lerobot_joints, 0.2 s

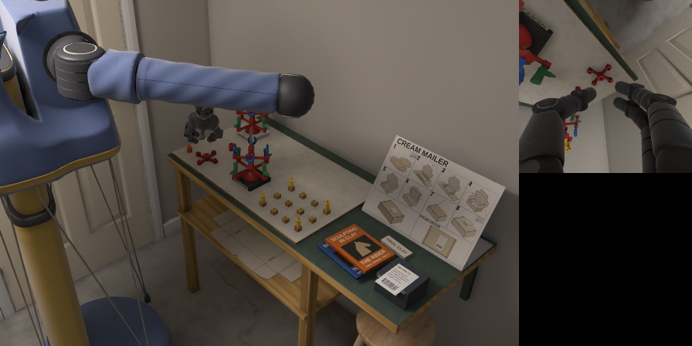R joints 85 38 -113 132 -40 -27 23, 530 31 182, 16 49 -85, -84 53 15, 30, tips 0 -27 176, 15 25 178, -15 25 178. Torso joints 883. Base. Camera -224 -1682 1300, 42 71 -57, 86 -51 -1
{"j1.pos": 85.4, "j2.pos": 37.8, "j3.pos": -113.0, "j4.pos": 132.1, "j5.pos": -39.6, "j6.pos": -27.4, "j7.pos": 22.8, "grip.pos": 20, "thumb_x.pos": 0.0, "thumb_y.pos": -27.0, "thumb_z.pos": 176.1, "index_x.pos": 15.2, "index_y.pos": 25.3, "index_z.pos": 177.7, "middle_x.pos": -15.2, "middle_y.pos": 25.2, "middle_z.pos": 177.9, "t1.pos": 882.6, "forward.pos": 0.0, "left.pos": 0.0, "turn_left.pos": 0.0}

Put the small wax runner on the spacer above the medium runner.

{"j1.pos": 83.1, "j2.pos": 29.8, "j3.pos": -113.2, "j4.pos": 127.0, "j5.pos": -42.4, "j6.pos": -29.1, "j7.pos": 29.7, "grip.pos": 20, "thumb_x.pos": 0.0, "thumb_y.pos": -28.0, "thumb_z.pos": 176.0, "index_x.pos": 15.2, "index_y.pos": 26.2, "index_z.pos": 177.6, "middle_x.pos": -15.2, "middle_y.pos": 25.2, "middle_z.pos": 177.8, "t1.pos": 883.3, "forward.pos": -0.1, "left.pos": 0.0, "turn_left.pos": 0.0}
